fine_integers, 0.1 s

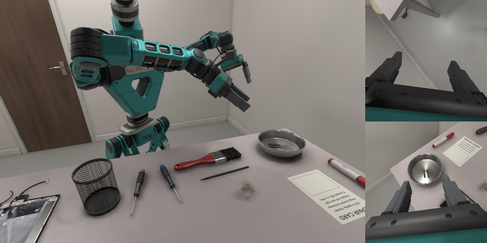R 596 36 169, 69 34 -64, 45 -90 0, 63. L 437 300 159, 36 3 -93, -93 -8 -36, 93. Camera 846 -504 369, -64 65 -41, 73 68 -7
59585,3588,16940,-26103,-6150,-12265,6264,43655,29986,15912,-20991,19242,-3631,9342

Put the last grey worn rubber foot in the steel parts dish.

59070,3337,17377,-26165,-6148,-12132,9400,43657,29997,15917,-20989,19240,-3631,9342
